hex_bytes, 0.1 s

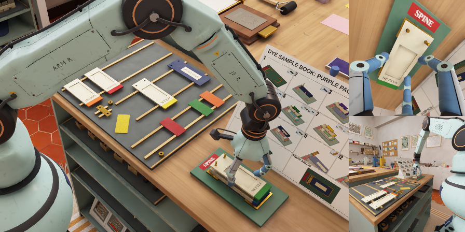R 210 833 655, 0 100 1, 69 0 72, 64, tips 0 -51 147, 30 18 147, -29 18 146. Base. Camera 880, 2 70 72, 100 -3 0

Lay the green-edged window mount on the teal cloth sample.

8007FF820800800800A75800800800800800800800800800800800800
